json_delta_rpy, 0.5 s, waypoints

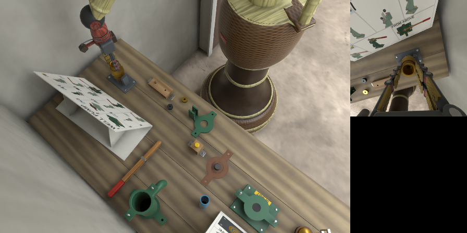R 709 -53 947, -1 0 -100, 14 -99 0, 41. Camera 709 712 1975, -12 -38 -92, -91 42 -6

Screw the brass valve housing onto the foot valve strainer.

{"arm": {"position": {"x": -0.2, "y": 0.6, "z": 0.2}, "rotation": {"roll": 0.0, "pitch": 0.1, "yaw": 0.0}, "grip": 0.40}}
